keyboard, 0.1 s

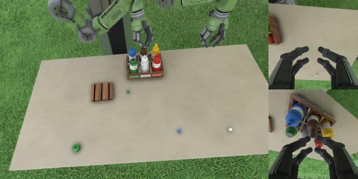R 28 630 629, 22 91 -34, 84 0 55, 15, tips 18 -14 147, 18 17 146, -18 11 147, -18 -10 147. L 373 615 603, 1 99 -12, 100 0 10, 24, tips 19 20 146, 18 -20 147, -18 -20 146, -18 20 147. Base. Camera 1595, -5 88 47, 100 5 0

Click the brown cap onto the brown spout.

R> r1 x7 thumb 0 2 0 index 0 -2 0 middle 0 -3 0 ring 0 3 0
